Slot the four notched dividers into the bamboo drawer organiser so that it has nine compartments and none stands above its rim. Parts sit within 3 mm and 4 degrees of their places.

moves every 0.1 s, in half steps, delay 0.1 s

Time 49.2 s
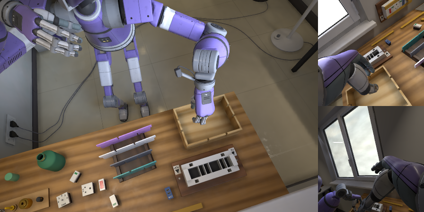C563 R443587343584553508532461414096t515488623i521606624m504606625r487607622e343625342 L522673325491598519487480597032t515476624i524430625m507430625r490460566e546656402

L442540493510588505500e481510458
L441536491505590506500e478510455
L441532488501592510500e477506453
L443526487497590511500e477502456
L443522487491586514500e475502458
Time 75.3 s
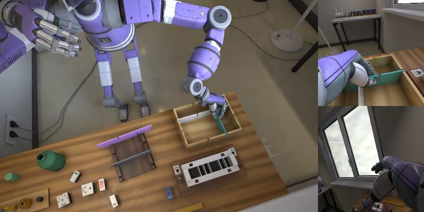C563 R443587343585553508532461414096t515488623i521606624m504606625r487607622e343625342 L555710337515588455407497462002t515462625i524446626m507444625r490459559e551646415

Lt500502500i500498500m500497500
Lt500504500i500496500m500496500
Lt500509499i500491500m500491500r500501503
Lt500513499i500487500m500487500r500501505
Li500489500m500490500r500501506
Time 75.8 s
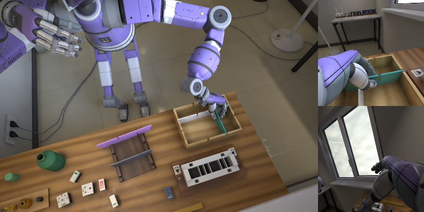C563 R443587343585553508532461414096t515488623i521606624m504606625r487607622e343625342 L555710337515588455407497462016t515469625i524439626m507436625r490459560e551646415

Lt500506500m500496500
hold
Lr500500501
L500494500
L500486500
L500470500
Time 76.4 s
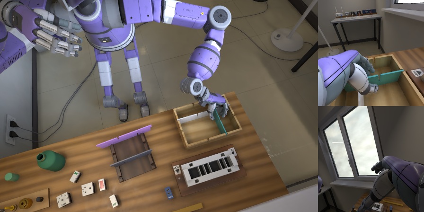C563 R443587343585553508532461414096t515488623i521606624m504606625r487607622e343625342 L555710337515588455407497462032t515477625i524430626m507429625r490460565e551646415

L501452501
L497442500500502500500
L487442498500506500500
L468454494500514500500
L444472486500526500500
